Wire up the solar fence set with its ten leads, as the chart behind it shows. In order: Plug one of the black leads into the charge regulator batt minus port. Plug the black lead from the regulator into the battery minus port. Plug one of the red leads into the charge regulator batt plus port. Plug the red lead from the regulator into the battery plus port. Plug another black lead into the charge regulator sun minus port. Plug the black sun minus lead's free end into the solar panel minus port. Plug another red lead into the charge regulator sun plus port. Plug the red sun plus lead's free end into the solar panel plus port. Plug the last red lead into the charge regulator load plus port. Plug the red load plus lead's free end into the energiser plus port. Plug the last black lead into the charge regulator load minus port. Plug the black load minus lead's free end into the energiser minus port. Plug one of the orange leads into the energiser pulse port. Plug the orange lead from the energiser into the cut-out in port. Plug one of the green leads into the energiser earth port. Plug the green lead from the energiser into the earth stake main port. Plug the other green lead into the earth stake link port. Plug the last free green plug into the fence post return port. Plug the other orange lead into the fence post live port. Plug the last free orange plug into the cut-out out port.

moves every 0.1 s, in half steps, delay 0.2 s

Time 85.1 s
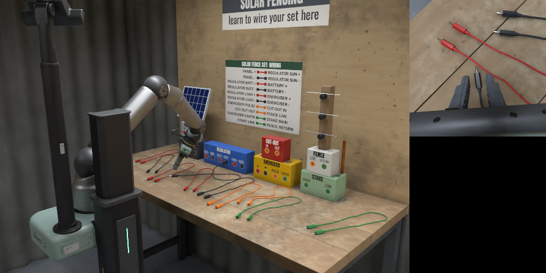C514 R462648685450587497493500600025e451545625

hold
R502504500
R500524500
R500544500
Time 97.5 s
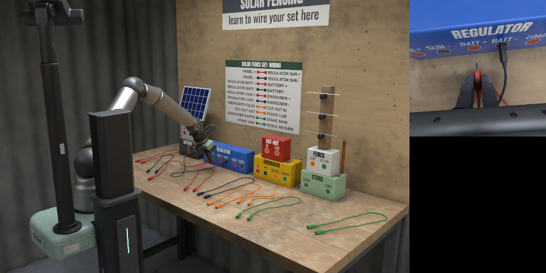C514 R509648711537587533568499426012e427548646

R500502500
hold
R500500500
R504500504
R510500510
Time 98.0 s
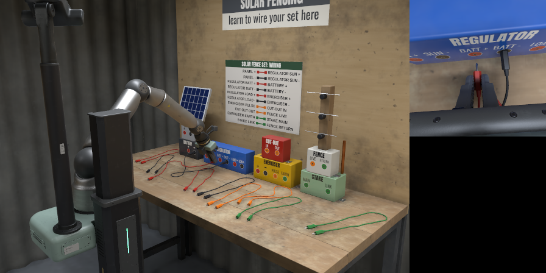C514 R511649712536587534568500427012e428549646

R514500514
R515498517500498500500
R519498519
R525500523
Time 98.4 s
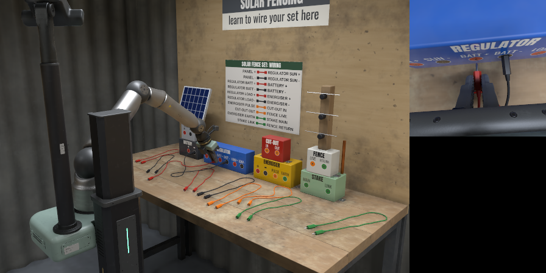C514 R512649714536587533568500427012e429551647

R523500521
hold
hold
R504500506
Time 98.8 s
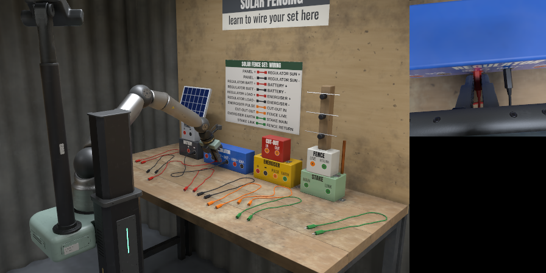C514 R516649717535588533569500427012e432556649

R500500500
R498500498
hold
hold
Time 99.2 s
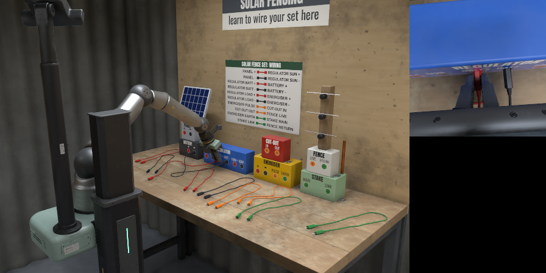C514 R516649717536587533569500427012e432555649

R500498500500500500513
hold
R500496500
R498494500
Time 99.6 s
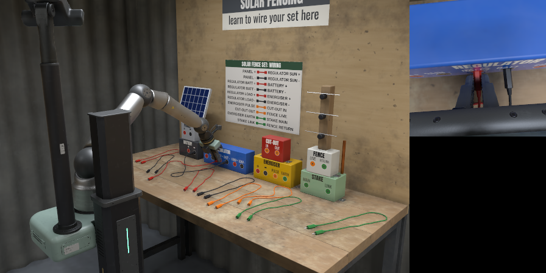C514 R516649717536587534569500427020e432555649

R494490494
R486484488500502500500
R469472475500510500500
R449466464500520500500
